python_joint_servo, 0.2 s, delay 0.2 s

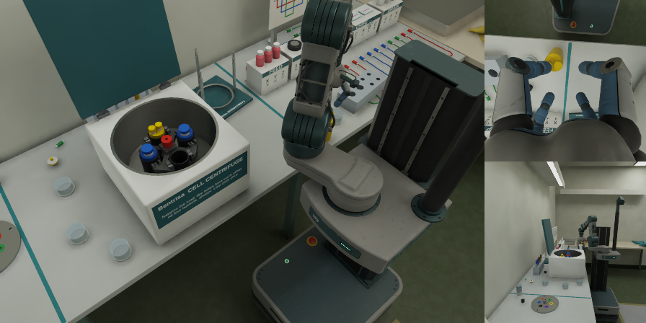R joints 77 73 1 130 0 50 -108, -141 -304 183, 1 0 -100, 75 -66 0, 72, tips 0 -46 157, 45 0 157, 0 45 157, -45 0 157. Torso joints 591. Base. Camera 668 302 1053, -39 -51 -77, -79 62 -1
arm.servo_j([1.341, 1.267, 0.012, 2.271, -0.004, 0.866, -1.883])
arm.gripper.move(0.072)
arm.move_thumb(0.000, -0.046, 0.157)
arm.move_index(0.045, 0.000, 0.157)
arm.move_middle(0.000, 0.045, 0.157)
arm.move_ring(-0.045, 0.000, 0.157)
torso.move(0.591)
base.move(0.000, 0.000, 0.000)

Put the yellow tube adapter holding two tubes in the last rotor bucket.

arm.servo_j([1.403, 1.275, 0.142, 2.283, 0.002, 0.716, -1.955])
arm.move_index(0.046, 0.000, 0.157)
arm.move_ring(-0.046, 0.000, 0.157)
